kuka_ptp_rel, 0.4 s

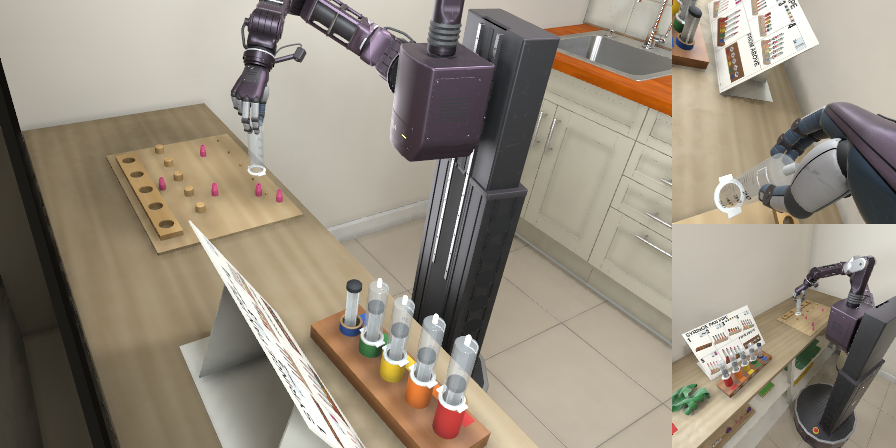R joints 121 39 -106 115 103 -48 16, 446 -13 273, 0 0 -100, 52 86 0, 25, tips 13 20 104, 20 57 105, 6 59 105, -9 36 47, -18 35 43. Torso joints 632. Base. Camera 626 1058 765, -27 -78 -56, -96 29 6

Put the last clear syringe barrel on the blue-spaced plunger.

PTP_REL {A1 -0.05, A2 0.20, A3 0.01, A4 0.02, A5 0.07, A6 0.00, A7 -0.20}
GRIP(10.7)
SET_base({forward -31.8, left 120.4, turn_left 0.05})
